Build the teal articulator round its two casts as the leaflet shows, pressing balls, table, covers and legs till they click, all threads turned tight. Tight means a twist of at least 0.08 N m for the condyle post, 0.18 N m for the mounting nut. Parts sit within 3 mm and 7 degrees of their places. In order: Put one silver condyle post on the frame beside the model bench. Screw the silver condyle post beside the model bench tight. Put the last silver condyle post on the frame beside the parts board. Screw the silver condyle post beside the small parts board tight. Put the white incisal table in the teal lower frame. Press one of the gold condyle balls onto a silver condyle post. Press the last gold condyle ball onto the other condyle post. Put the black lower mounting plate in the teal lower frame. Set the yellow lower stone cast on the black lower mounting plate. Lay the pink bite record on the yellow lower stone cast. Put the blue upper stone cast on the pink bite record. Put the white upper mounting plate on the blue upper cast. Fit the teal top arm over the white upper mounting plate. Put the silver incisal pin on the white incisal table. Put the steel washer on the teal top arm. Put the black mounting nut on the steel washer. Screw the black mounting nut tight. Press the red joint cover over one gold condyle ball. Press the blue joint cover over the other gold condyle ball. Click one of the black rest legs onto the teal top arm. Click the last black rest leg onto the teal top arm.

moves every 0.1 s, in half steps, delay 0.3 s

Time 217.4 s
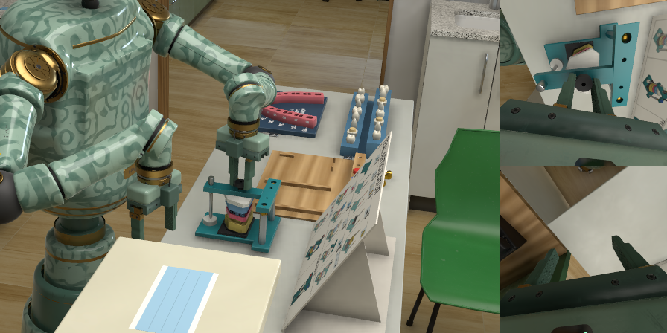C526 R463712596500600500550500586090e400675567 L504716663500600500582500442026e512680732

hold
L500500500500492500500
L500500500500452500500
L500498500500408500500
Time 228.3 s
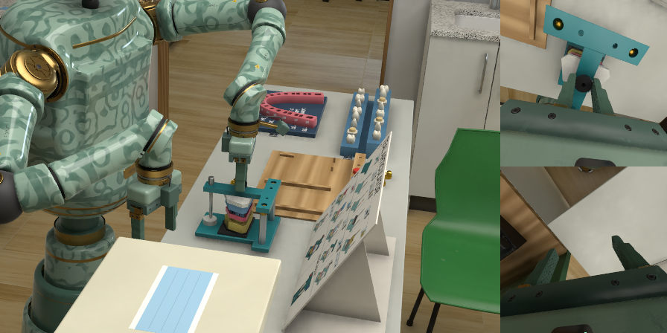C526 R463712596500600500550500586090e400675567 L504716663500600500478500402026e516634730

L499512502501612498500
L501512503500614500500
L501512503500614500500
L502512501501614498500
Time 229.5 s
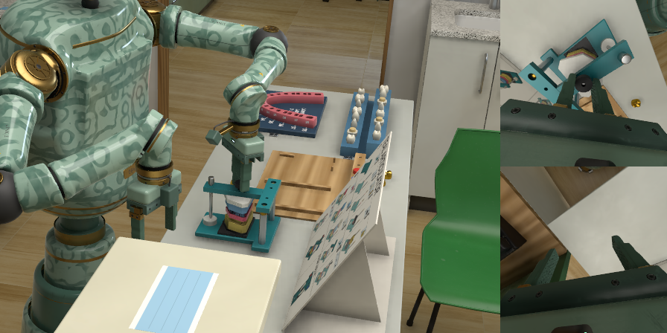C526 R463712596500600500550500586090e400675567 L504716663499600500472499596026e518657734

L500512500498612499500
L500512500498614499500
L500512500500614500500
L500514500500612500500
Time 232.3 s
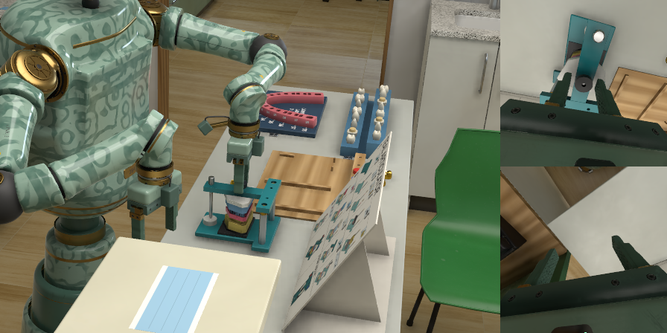C526 R464712596500600500550500586090e400675567 L504716663500600500499500600040e518658734

L498498499500384500500
L498498499500384500500
L500498500500384500500
L500498500500382500500
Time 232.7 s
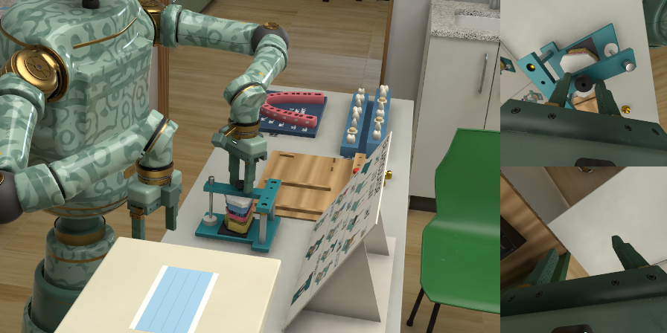C526 R464712596500600500550500586090e400675567 L504716663500600500429500570040e519654734

L499498502500384500500
L499498502500386500500
L497500501499384502500
L498500499499382502500
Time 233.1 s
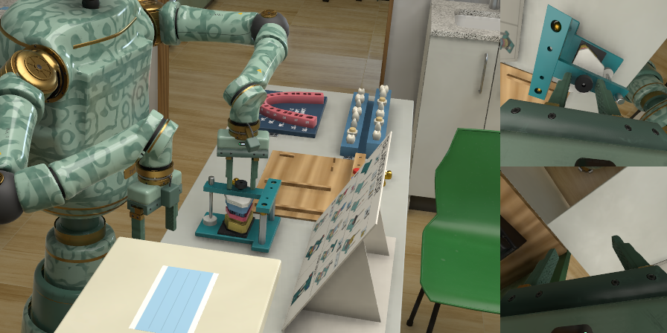C526 R464712596500600500550500586090e400675567 L504716663500600500402500479040e518643732

L500498500500382500500
L500498500500382500500
L497498501500398500500
L497498501500426500500
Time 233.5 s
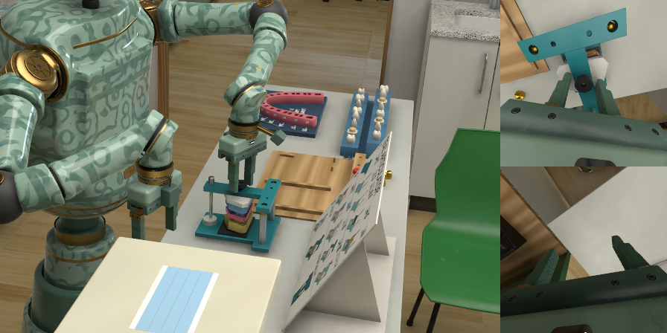C526 R464712596500600500550500586090e400675567 L504716663499600500445500417040e517637731

L500500500500458500500
L500500500500482500500
hold
hold
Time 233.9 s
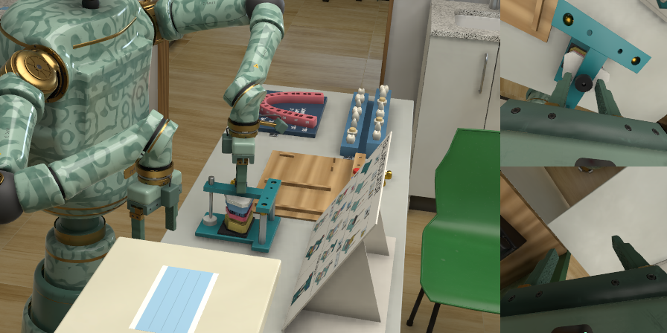C526 R464712596500600500550500586090e400675567 L504716663500600500508500400040e514630728

L499498502500502500460
hold
hold
hold
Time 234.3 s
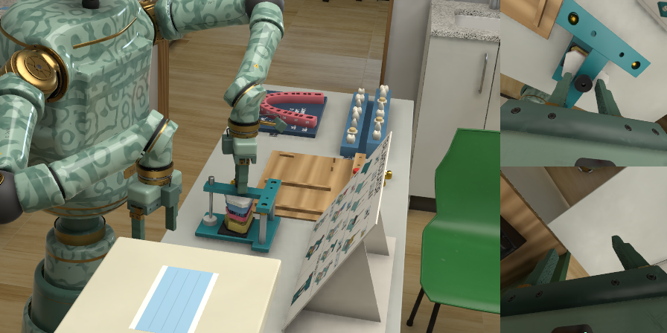C526 R464712596500600500550500586090e400675567 L504716663500600500512500401038e514629728

L500500500500508500500
L500506500500546500500
L499512502500588500500
L499512502500606500500
L499512502500610500500
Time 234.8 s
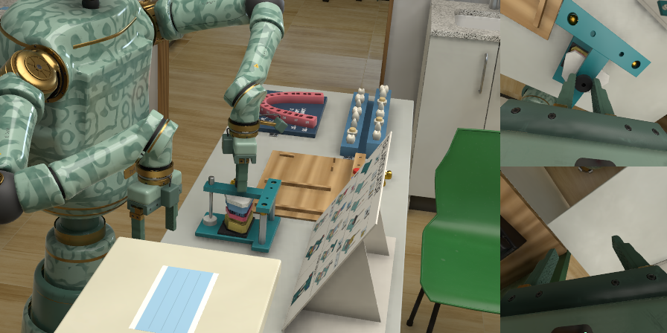C526 R464712596500600500550500586090e400675567 L504716663500600500510500400026e514630728

L500512500500612500500
L502512501500612500500
L501512503500612500500
L499512502500610500500
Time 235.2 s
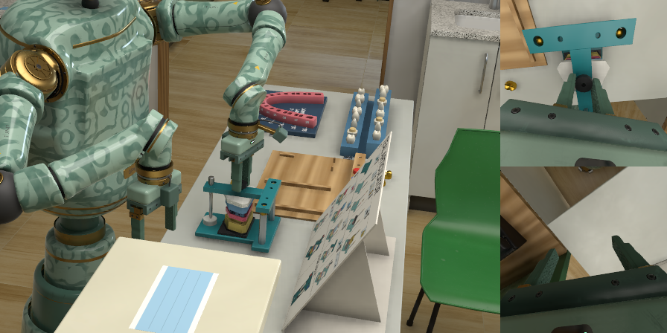C526 R463712596500600500550500586090e400675567 L504716663500600500441500420026e517637731

L500512500501610498500
L500512500501614498500
L502512501500614500500
L502512501500612500500
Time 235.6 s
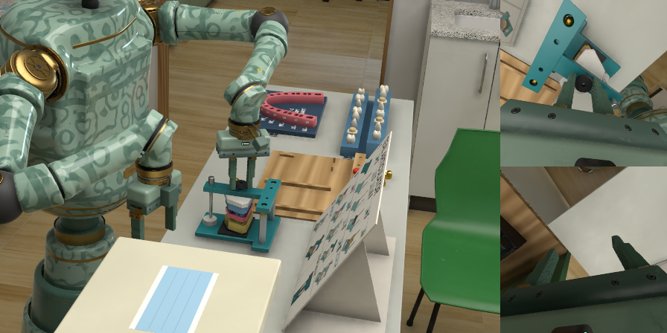C526 R463712596500600500550500586090e400675567 L504716663499600500401499489026e518645733

L501512503501612498500
L501512503499612497500
L502512501500612500500
L502512501500612500500
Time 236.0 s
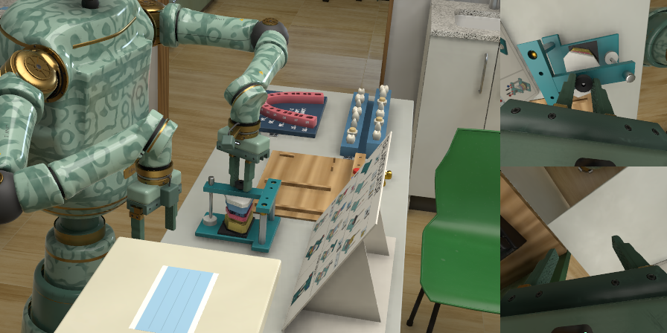C526 R463712596500600500550500586090e400675567 L504716663499600500426499567026e519652734

L500514500499612497500e495548502
L499514502499612497500
L500514500500612500500
L502514501500612500500
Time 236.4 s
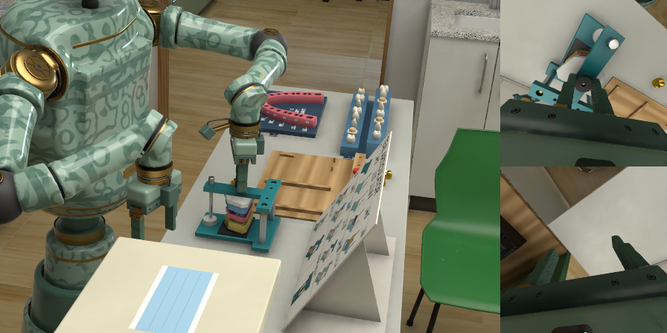C526 R463712596500600500550500586090e400675567 L504716663499600500511500599026e518660734

L501514503500612500500
L501514503500606500500
L500514500500566500500
hold
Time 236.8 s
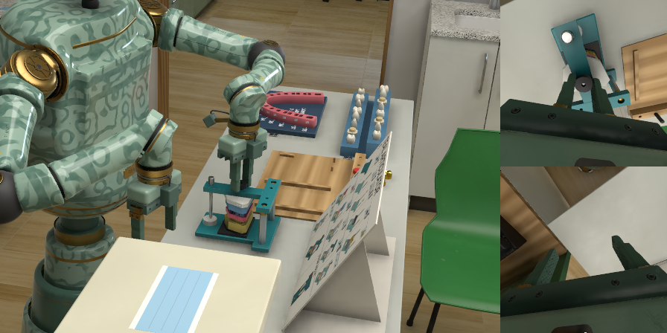C526 R463712596500600500550500586090e400675567 L504716663500600500581500558026e517667734

L500514500500504500500
hold
L501514503500504500500
L501514503500514500500
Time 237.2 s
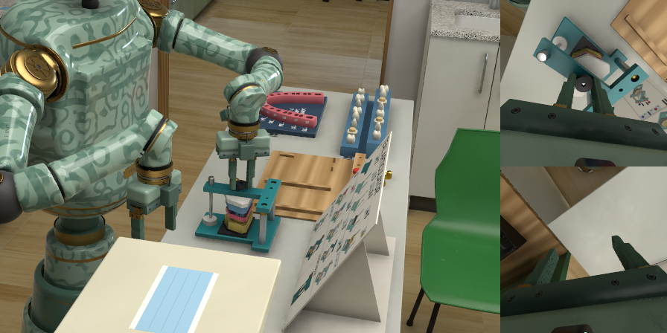C526 R463712596500600500550500586090e400675567 L504716663500600500597500523026e516669734

L500514500500526500500
L500514500501534498500
L500514500500534500500e492526499
L502514501500534500500
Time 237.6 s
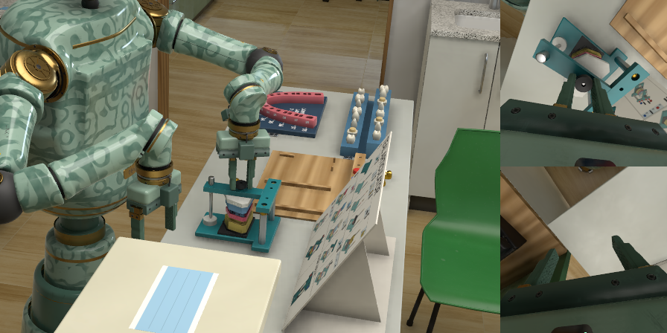C526 R463712596500600500550500586090e400675567 L504716663499600500598501518026e516669734

L501514503501536498500
L499514502501536498500
L502514501500534500500
L502514501500526500500
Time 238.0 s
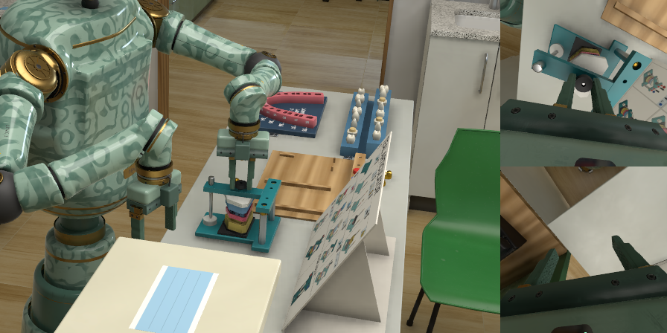C526 R463712596500600500550500586090e400675567 L504716663499600500600501494026e515672734

L500514500501518498500
L503500499500500500500
hold
hold
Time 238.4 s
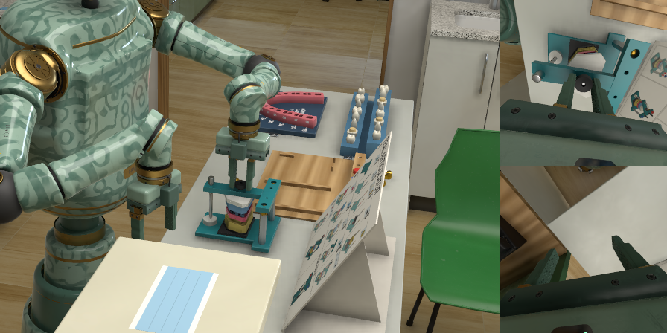C526 R463712596500600500550500586090e400675567 L504716663499600500596500472026e515674734

L502502501
hold
hold
L502500501
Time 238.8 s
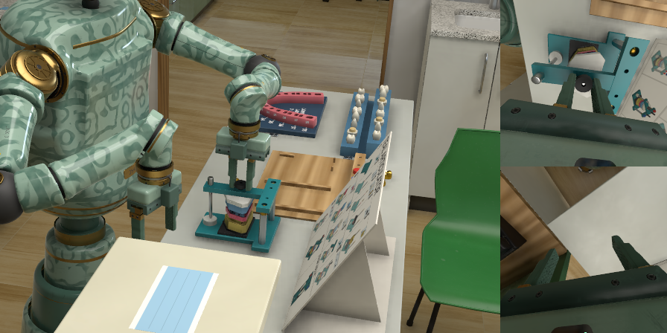C526 R463712596500600500550500586090e400675567 L504716663499600500596501471026e515674734

L501500503501498498516
hold
hold
L500498500
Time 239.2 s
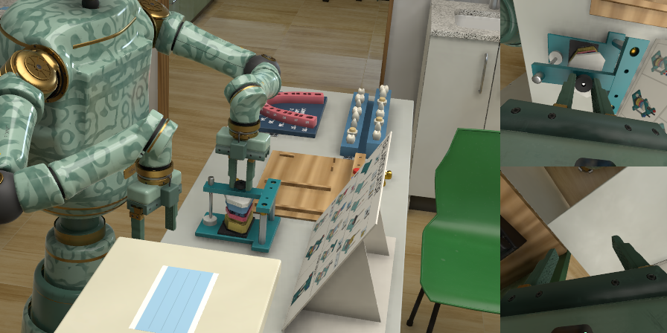C526 R464712596500600500551500586090e400675567 L504716663499600500596501472032e515673734

hold
hold
R499498502500502500460 L499498502
R502490511500518500460 L499484502
R507482528502538501460 L504470506500498500495
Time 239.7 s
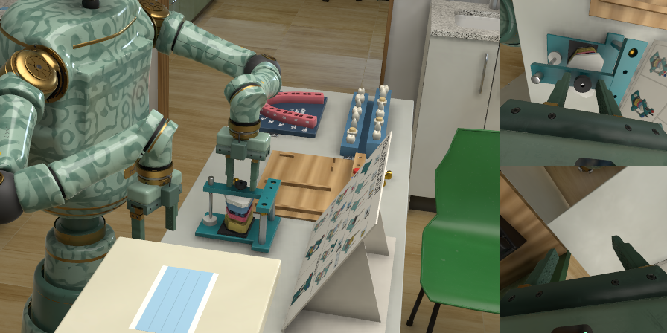C526 R464712596500600500550500586090e400675567 L504716663500600500596500472042e515673734

R516482553503562503465 L526456527500488500500
R523488575505582504500 L555452553500474500500
R527494587506594502500 L579466574500466500500
R528498590506596502500e567492514 L588486584500464500500
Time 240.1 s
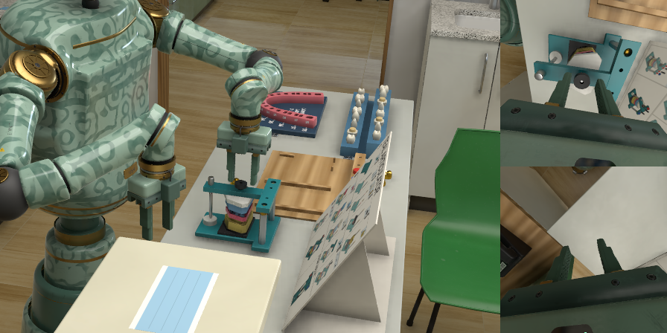C526 R465709600499600501567500575030e403673567 L505712664500600500597500474037e516670734

R528498590508596501500e568494519 L591496587500464500500
R527498587509596499500e564492522 L592500586500464500500
R529498588507598498500e566490525 L594500586500464500500
R529498588507598498500e568486530 L594502586500466500500
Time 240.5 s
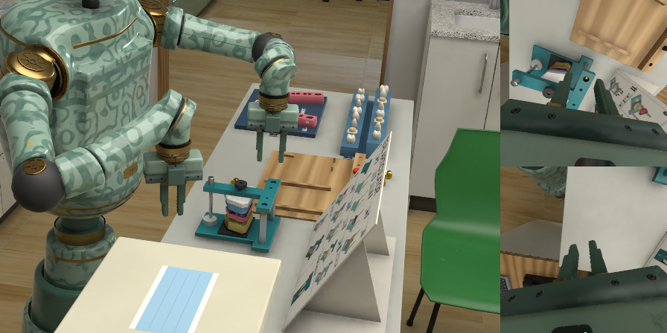C526 R471708621499600506600500506019e420669569 L525706683500600500600500502037e520664754

R529498588506596496500e568484534 L591506587501464498500
R530500586507596494500e572480542 L591508587503464499500
R530498584507596494500e574474549 L590514585503466499500
R529498581505596493500e576468558 L591524583500464500500
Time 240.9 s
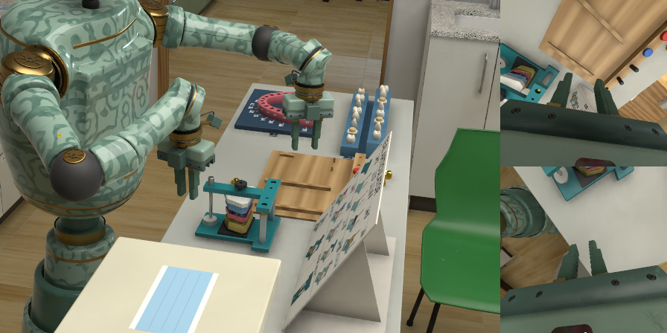C526 R478708641506600507578500437019e436666576 L546707702500600499596501530037e518664768

R529498583503596493500e578460570 L591534583501464498500
R526500578503590493500e571458573 L583546580501464498500
R521506559502570494500 L573566568501464498500
R513512535501546496500 L559582554501466498500
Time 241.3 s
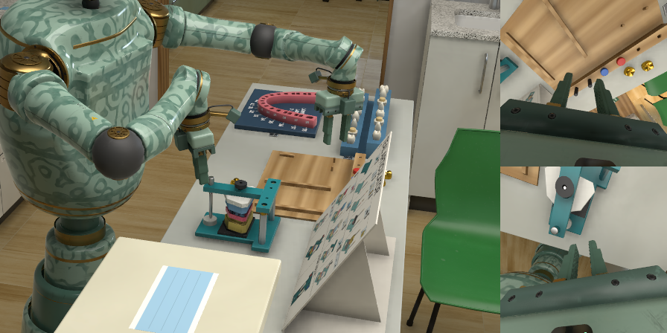C526 R484708656514599503526499403019e449661585 L564711718499600500586501551037e517664772

R505508515503522499500 L536576529501474496500
L515558510501482496500
L504530501
hold
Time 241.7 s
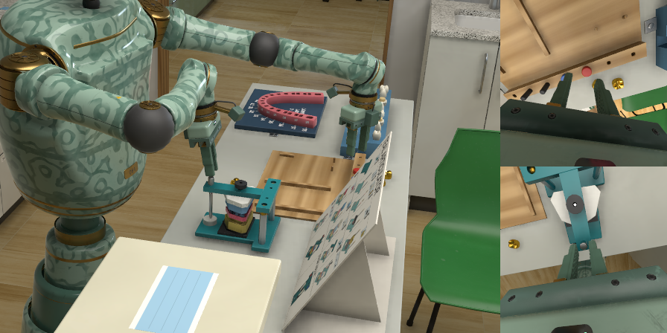C526 R488710667517599496480499402019e461654599 L578726732499600500570501572037e516669770

L499500497
hold
hold
hold
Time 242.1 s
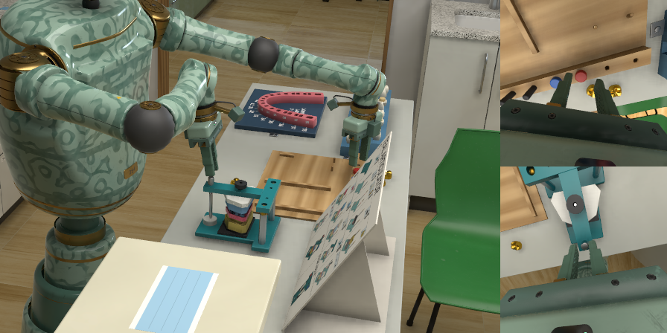C526 R488710668516599497479500402019e461654599 L579731733500600500566500575037e516672768

hold
hold
R498498499
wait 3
R498518499500498500500 L499514497
R499534497 L498526495
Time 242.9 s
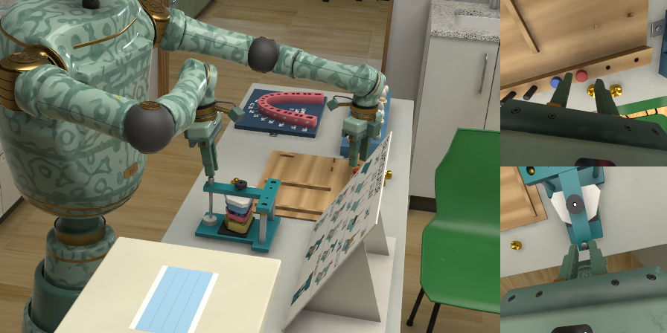C526 R487710668516599497479500402019e461654599 L579732733500600500566500575037e516672768

R501532498 L498528495
R500524500 L499524497
R497514501
L499502502
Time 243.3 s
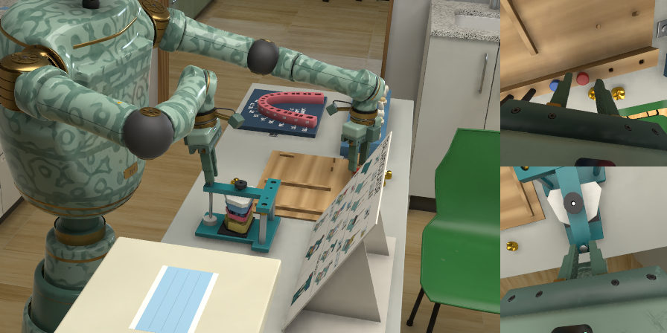C526 R487715667516599497480500402019e460657599 L579735732500600500566500575037e516674767

hold
L498500499
L498500499500500500462
hold
hold
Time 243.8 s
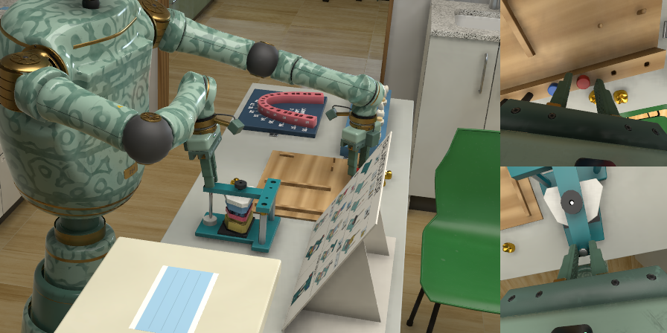C526 R487717667516599497480500402019e460659599 L579738732500600500566500575037e515675766

hold
hold
hold
hold
hold
